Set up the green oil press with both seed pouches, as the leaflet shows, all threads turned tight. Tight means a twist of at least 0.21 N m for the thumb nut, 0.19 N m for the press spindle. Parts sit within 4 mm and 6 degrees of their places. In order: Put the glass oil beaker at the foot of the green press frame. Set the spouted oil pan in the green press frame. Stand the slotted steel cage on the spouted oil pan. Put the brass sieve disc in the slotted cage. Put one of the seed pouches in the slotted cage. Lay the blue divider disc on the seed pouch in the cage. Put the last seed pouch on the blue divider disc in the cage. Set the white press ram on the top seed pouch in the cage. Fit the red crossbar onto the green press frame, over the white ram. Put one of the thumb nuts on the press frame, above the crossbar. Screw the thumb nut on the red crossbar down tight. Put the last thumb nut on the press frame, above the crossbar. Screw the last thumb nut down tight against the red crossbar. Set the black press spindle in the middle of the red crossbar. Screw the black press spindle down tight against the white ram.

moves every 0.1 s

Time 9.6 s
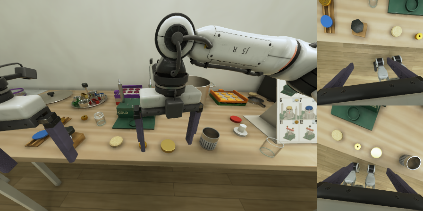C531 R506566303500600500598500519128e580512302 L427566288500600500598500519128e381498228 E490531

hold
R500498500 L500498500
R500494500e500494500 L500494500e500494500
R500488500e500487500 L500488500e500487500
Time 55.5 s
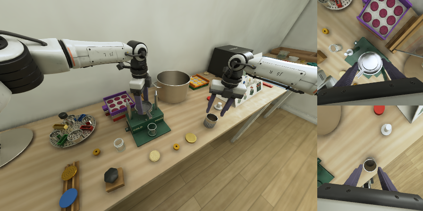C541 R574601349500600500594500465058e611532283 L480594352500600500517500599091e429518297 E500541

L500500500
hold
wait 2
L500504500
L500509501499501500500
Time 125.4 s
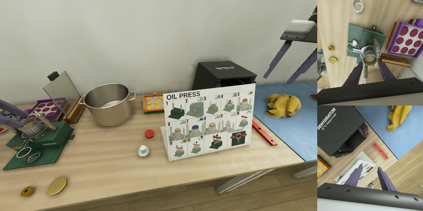C541 R613549343500600500574500433057e614511273 L357585321529594518448500585057e365533240 E500541

L505477498500502501500
L517481500500504501500
L525487502499509501500
L531491503499514502500e503491507
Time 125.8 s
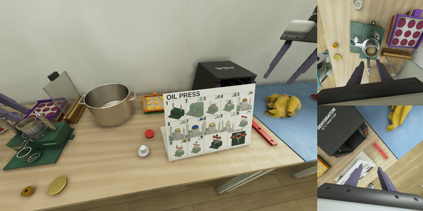C541 R613549343500600500574500433057e614511274 L365577321529595514457500590046e366531241 E500541

L535494504499516502500e503492510
L538496505499517502500e504495513
L538498505499518502500e505495513
L538497505499518503500e507492515
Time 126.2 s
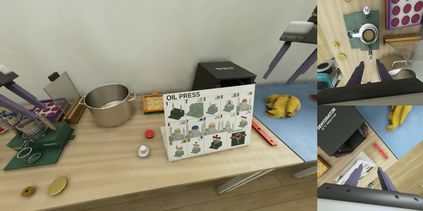C541 R613549343500600500574500433057e614511273 L382576324528596505482500598046e367529246 E500541

L537497505499518503500
L538496505500517502500
L538497504500517502500
L537499504500518502500
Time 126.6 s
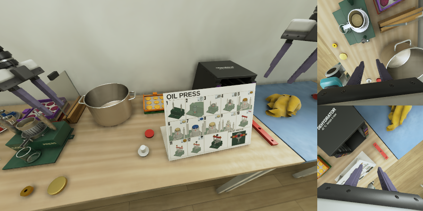C541 R613548343500600500574500433057e614510274 L398574326524597498509500600046e371525254 E500541

L538500503500518503500
L538501502501517503500
L538503500501517502500
L537505498501517502500
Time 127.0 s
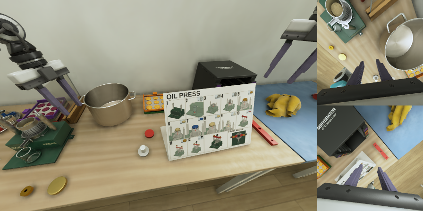C541 R613548343500600500574500433057e614510274 L415575326518598493535500593046e375523262 E500541

L537506497501517502500
L537507496501518502500e511494514
L536509494502518502500
L535510492502517502500
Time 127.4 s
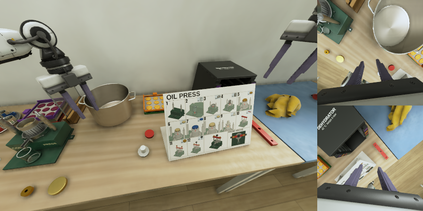C541 R613549343500600500574500433057e614511274 L431579324511599491559500580046e380521268 E500541

L534513491502517502500
L534514490502518501500
L534515489502518501500
L533515488502517501500
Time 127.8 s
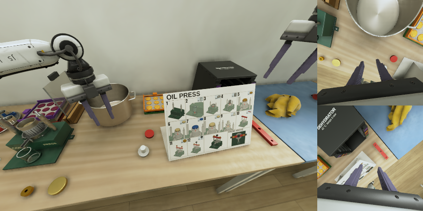C541 R613549343500600500574500433057e614511274 L447585320506599492579500561046e386522275 E500541

L532515488502517501500e515499514
L532515488502517501500
L533515488503518501500
L533516489503518501500
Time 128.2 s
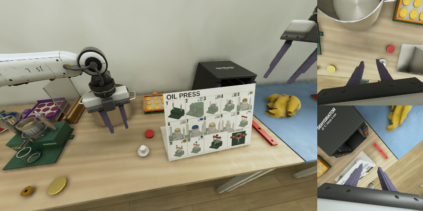C541 R613549343500600500574500433057e614511274 L461592315502600494593500538046e393522281 E500541

L532516489503517501500
L532516489503517500500
L531517489502517500500
L529518490502515500500e522502513
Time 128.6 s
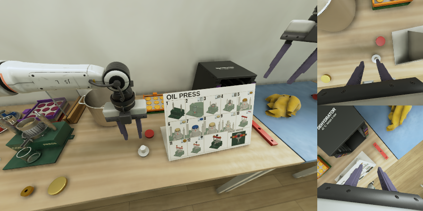C541 R613549343500600500574500433057e614511274 L475600310500600498599501513046e403524289 E500541

L523518492502511500500e518503510
L516517494502508499500
L510516496
L506513498500501500500
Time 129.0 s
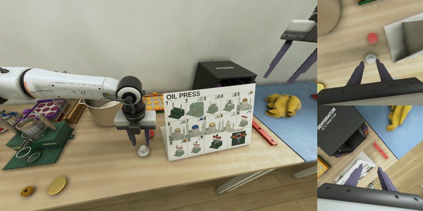C541 R613549343500600500574500433057e614510274 L482607308500600500600500503046e409526292 E500541

L503508499
hold
hold
hold
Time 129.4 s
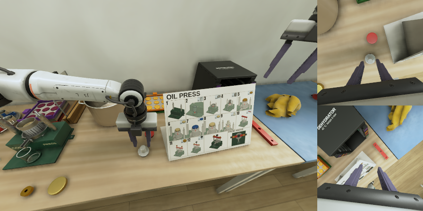C541 R613549343500600500574500433057e614510274 L482608307500600500600500503046e410527293 E500541

hold
hold
L500503500
L500506500
L500508499
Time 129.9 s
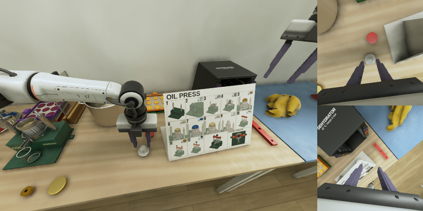C541 R613549343500600500574500433057e614510274 L482610307500600500600500503046e410528293 E500541

L500508499
L500510500
L500511500
L500511500
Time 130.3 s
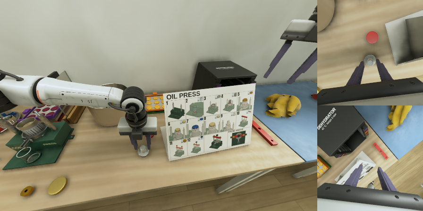C541 R613549343500600500574500433057e614510274 L482614307500600500600500503046e410530294 E500541

L500510500
L500509500
L500507500
L500504500
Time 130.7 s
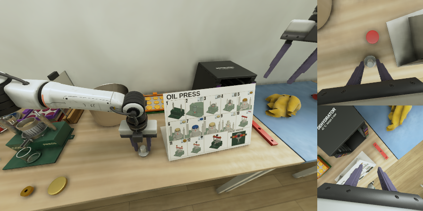C541 R613549343500600500574500433057e614510274 L482618307500600500600500503046e411532294 E500541

hold
hold
L500500500500500500472
hold
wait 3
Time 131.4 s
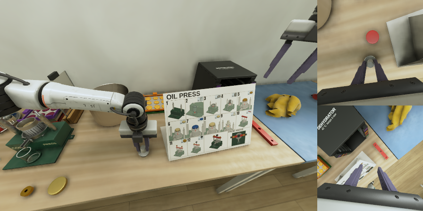C541 R613549343500600500574500433057e614510274 L482618307500600500600500503023e411532294 E500541

hold
hold
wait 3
L500488500
L499477500
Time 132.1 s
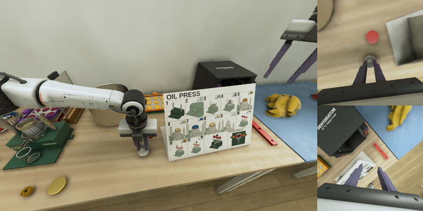C541 R613549343500600500574500433057e614510273 L482615307500600500600500503023e410531294 E500541

L494472500500499500500
L486472500500496500500
L472476500500493500500e475486485
L458482499500490500500e463489477
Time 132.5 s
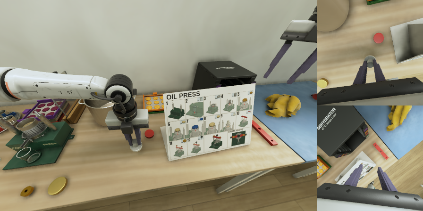C541 R613549343500600500574500433057e614511273 L473604307500600501599500510023e403526289 E500541

L452485499499488500500
L450485499499488500500
L451484499500488501500
L451484500500488501500
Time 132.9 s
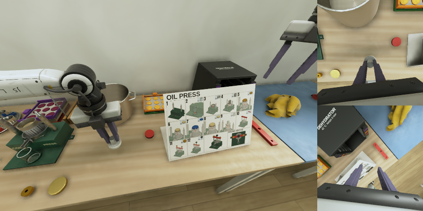C541 R613549343500600500574500433057e614511273 L454598306501600500596499527023e385525275 E500541

L451485499500488501500
L451484499500488501500e474500464
L451484499499489501500e478500465
L451484500499488501500
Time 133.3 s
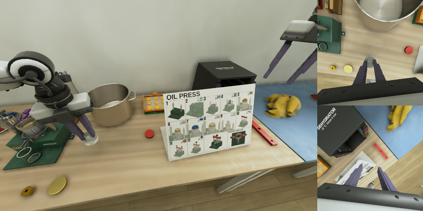C541 R613549343500600500574500433057e614511274 L429590306500600500589500546023e373525259 E500541

L451485500500488501500
L450485499500488501500
L450484499500488500500
L451484500500488500500
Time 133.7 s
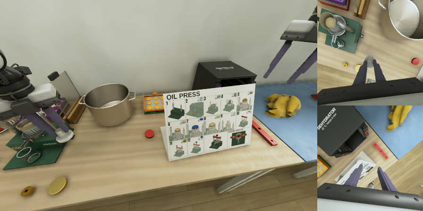C541 R613549343500600500574500433057e614511274 L407583305501600500579499561023e367529245 E500541

L451484500500488501500
L451484500500488501500
L451486502500488501500
L451487505500488501500
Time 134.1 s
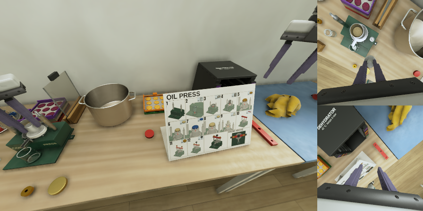C541 R613549343500600500574500433057e614511274 L385576305501600500566499575023e365532237 E500541

L452490510500489501500
L453493515500489501500
L459496519500489502500e504491513
L466499522500491502500e505490516
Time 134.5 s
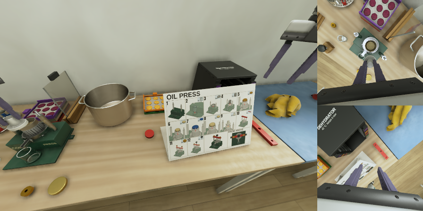C541 R613549343500600500574500433057e614511273 L366573312501600500553500585023e365530239 E500541

L473501523501493501500e506491518
L480504521500496501500
L485504518
L491503514
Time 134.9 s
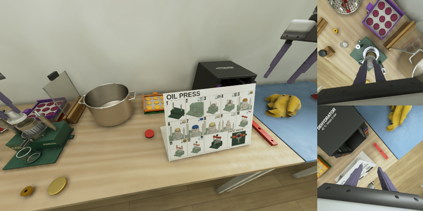C541 R613549343500600500574500433057e614510273 L358575319501600499548500587023e368526247 E500541

L495502508501500501500
hold
hold
hold
hold
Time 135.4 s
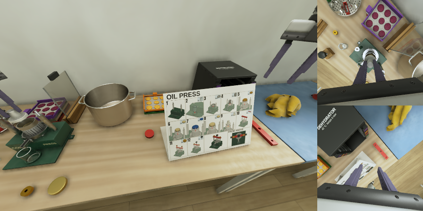C541 R613549343500600500574500433057e614510274 L357575321500600500548500587023e369526249 E500541

L501505501
L501510502
L500512501
L500512501
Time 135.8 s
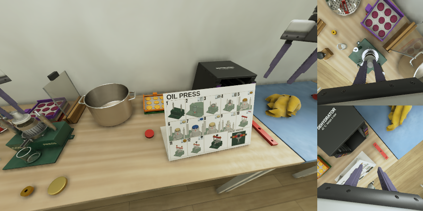C541 R613549343500600500574500433057e614510274 L357578321500600500548500587023e368527249 E500541

L500512500
L500512500
L500510500
L501509500
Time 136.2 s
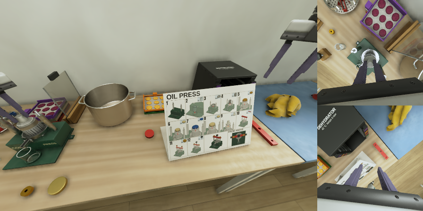C541 R613549343500600500574500433057e614510274 L357584321500600500548500587023e368529248 E500541

L501508500
L500506500
L499503500
hold
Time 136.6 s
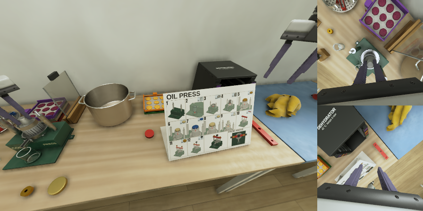C541 R613549343500600500574500433057e614510274 L357587321500600500549500587023e368530248 E500541

L500500500
hold
L500500500500500500513
hold
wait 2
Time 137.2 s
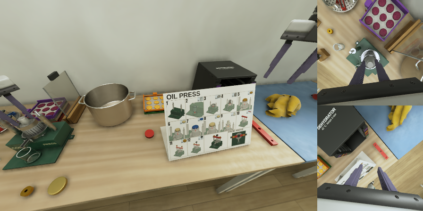C541 R613549343500600500574500433057e614510274 L357587321500600500548500587036e368530248 E500541

hold
hold
R500501500500501500490 L500498500
R502504500500505500500 L500488500
R504509500500509500500 L501477500
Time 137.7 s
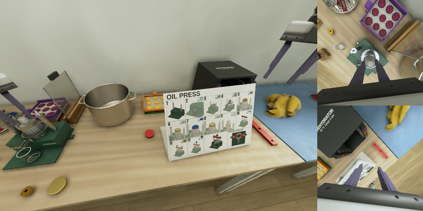C541 R613550343500600500571500429052e614511273 L357583321500600500548500588036e368529248 E500541

R506513499500514500500 L508467497500502500500
R508516499500517500500 L517463493500504500500
R508517499500517500500 L529467488500506500500
R507517499500518500500 L539474483499508500500
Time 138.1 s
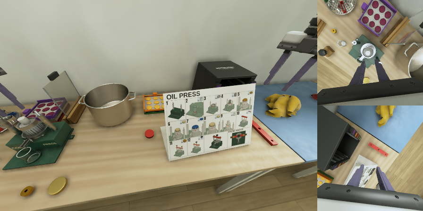C541 R616557343500600500551500414047e617514272 L366568317500600501555500584036e368526247 E500541

R507516499500518500500 L545482481499509500500
R508516500500518500500 L548488479500509499500e497497490
R508516500500518500500 L549492478499509499500
R507516500500517500500 L550494478499509499500
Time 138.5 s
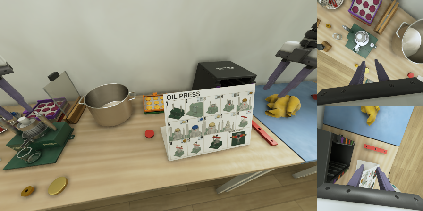C541 R620564343500600500525500403047e620517271 L387563309499600500566500575036e367526243 E500541

R507517499500517500500 L550494479499509499500
R507517499500518500500 L550494479499509499500
R507517500501518500500 L549495480499508499500
R508517500500518500500 L546496481499508499500
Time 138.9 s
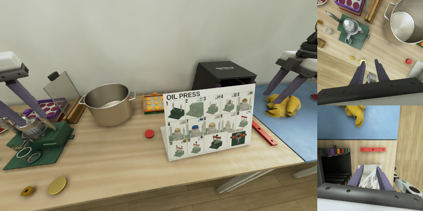C541 R623572342500600500498500400047e622521269 L409561300498600501575501566036e367524245 E500541

R508516500500518500500 L541496483499507498500e505489508
R507516499500518500500 L535496485499506498500
R507516499500517500500 L529497487499505499500
R508516499500517500500 L522498491499504499500
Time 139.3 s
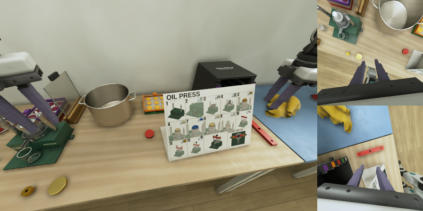C541 R626579342500600500471500404047e623524268 L423559294499600500580501559036e370520248 E500541

R508517500501518500500 L513499495500503499500
R507516500501518500500
R507516499500518500500
R507516499500518500500
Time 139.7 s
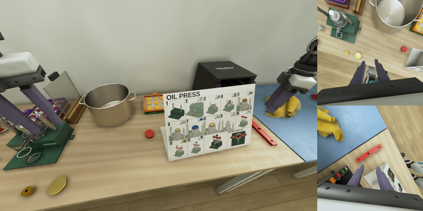C541 R630587342500600500445500417047e625527267 L425559293500600500582500558036e370519249 E500541

R507517500500517500500
R508517500500517500500
R508516500500518500500
R507517499500518500500e501503498
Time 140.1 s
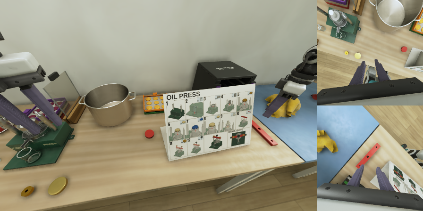C541 R633594342500600500424500435047e625529267 L425559293500600500581500558036e370519249 E500541

R507517500500518500500e500502499
R507516500500518500500
R507516499500517500500
R507517499500517500500
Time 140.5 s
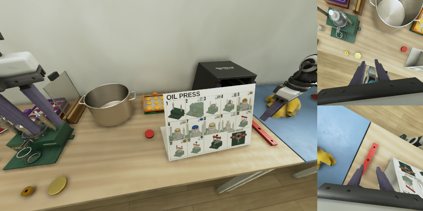C541 R636601341500600500409500457047e625531267 L425559293500600500581500558036e370519249 E500541

R508516500500518500500
R507516500500517500500
R505513500501514500500
R505510499501511499500
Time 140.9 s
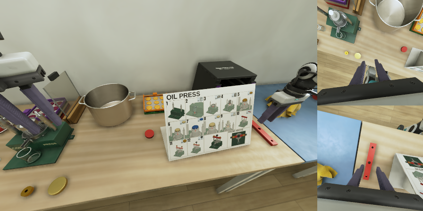C541 R639608341500600500402500480047e625534268 L425559293500600500581500558036e370519249 E500541

R503506500500507499500
R501502500
hold
hold
hold
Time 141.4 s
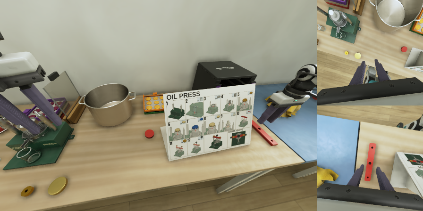C541 R640609341500600500401500485047e625534268 L425559293500600500581500558036e370519249 E500541

R501510498
R501521497
R502525497
R501523498500499500500
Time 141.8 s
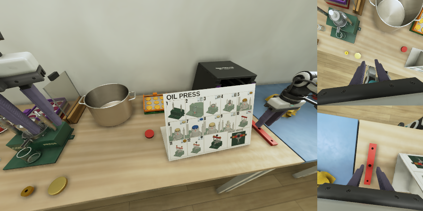C541 R640616340500600500401500484047e625537268 L425559293500600500581500558036e370519249 E500541

R501519499
R500515500
R500512500
R500509500
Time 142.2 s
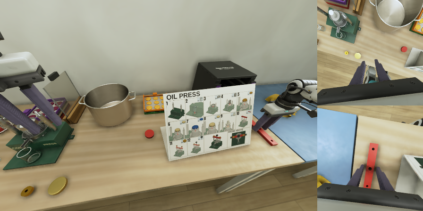C541 R640623340500600500401500484047e625540268 L425559293500600500581500558036e370519249 E500541

R500505500
hold
R500500500
R500500500500500500474
hold
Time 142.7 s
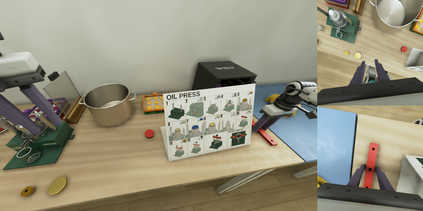C541 R640625340500600500401500484047e625540268 L425559293500600500581500558036e370519249 E500541

hold
hold
hold
hold
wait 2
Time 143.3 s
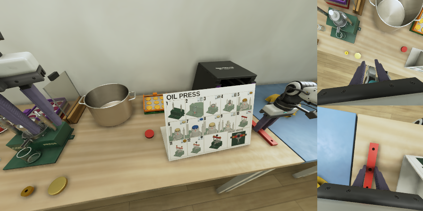C541 R640625340500600500401500484030e625540268 L425559293500600500581500558036e370519249 E500541

R500490500
R500479500
R500469500
R499466499
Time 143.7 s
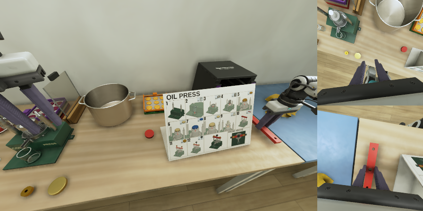C541 R640617340501600500401500483030e625537267 L425559293500600500581500558036e370519249 E500541

R499474497500496501500
R499484496500491501500
R498488494500488500500
R496487492500486500500
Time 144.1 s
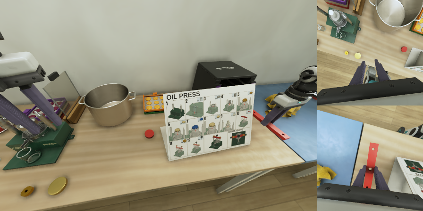C541 R640608338500600500404500472030e627534264 L425559293500600500581500558036e370519249 E500541

R495488490500484500500
R496489489500484500500
R496489488500484500500
R495490488500485500500e506495487
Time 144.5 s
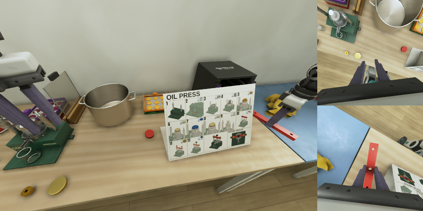C541 R638604333500600500414500449030e630533258 L425559293500600500581500558036e370519249 E500541

R495492490500487500500e505496488
R497494491499490501500e503499492
R499497495499495501500e501499496
R499499499500498500500
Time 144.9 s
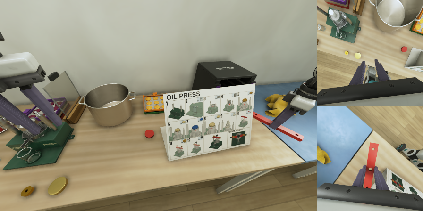C541 R637601330500600500422500437030e632532255 L425559293500600500581500558036e370519249 E500541

hold
hold
hold
B500500496
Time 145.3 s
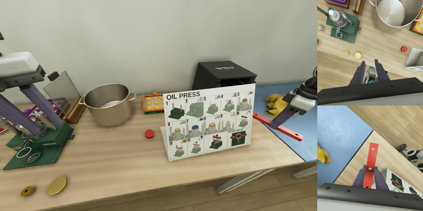C541 R636601330500600500423500437030e632532255 L425559293500600500581500558036e370519249 E500541

B500500489
B500500481
B500500474
R501499499 B500500467
